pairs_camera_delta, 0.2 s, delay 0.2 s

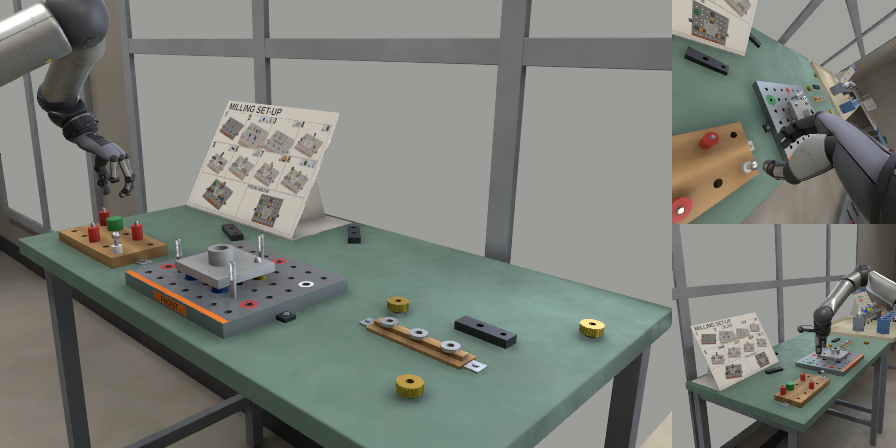R -426 -66 1216, 1 96 29, 95 9 -31, 28, tips 13 19 104, 20 60 106, 5 59 106, -9 34 56. Base. Camera 421, 0 -96 -28

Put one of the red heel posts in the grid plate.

position x=-71 y=+26 z=+61 rotation rx=-0.6 ry=-17.1 rz=-4.6 grip=-1 thumb thumb_x=+0 thumb_y=+0 thumb_z=+0 middle middle_x=+0 middle_y=+0 middle_z=+0 ring ring_x=+1 ring_y=+0 ring_z=+0 | base forward=+0 left=+0 turn_left=+0.0
